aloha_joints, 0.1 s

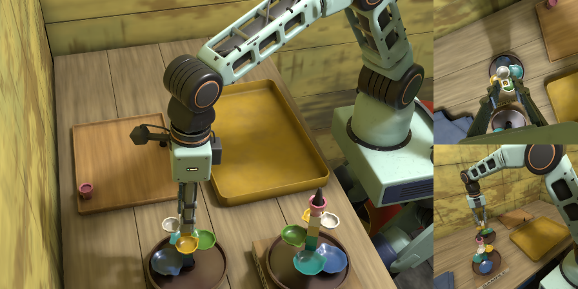R joints -31 27 -7 79 1 70 31, 535 244 965, 8 0 -100, -11 -99 -1, 33. Torso joints 228. Base. Camera 640 933 1746, -17 -73 -66, -97 23 0
[-0.544, 0.479, -0.114, 1.371, 0.022, 1.226, 0.544, 0.24, 0.228, 0.000, 0.000, 0.000]

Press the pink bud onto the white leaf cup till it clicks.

[-0.544, 0.478, -0.114, 1.370, 0.021, 1.227, 0.544, 0.24, 0.228, 0.000, 0.000, 0.000]
